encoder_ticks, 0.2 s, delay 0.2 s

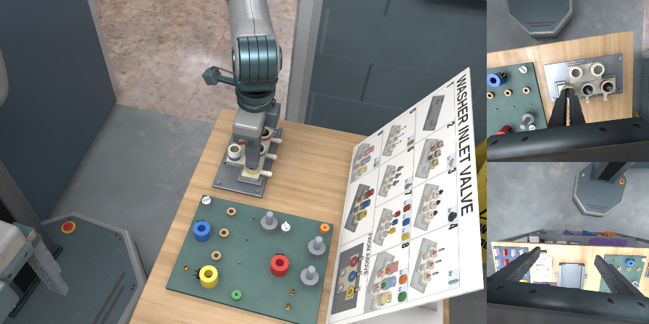R joints 101 56 -81 124 -75 101 -110, 475 -278 238, 0 0 -100, 0 100 0, 128. L joints 78 42 -82 107 -98 93 -110, 582 214 53, -1 0 -100, -11 99 0, 7. Torso joints 713. Camera 777 -346 776, -23 59 -78, 93 36 0
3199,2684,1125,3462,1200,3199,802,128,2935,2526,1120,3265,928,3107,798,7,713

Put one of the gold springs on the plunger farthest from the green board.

3199,2684,1125,3463,1200,3199,802,128,2938,2526,1122,3264,932,3110,798,22,713
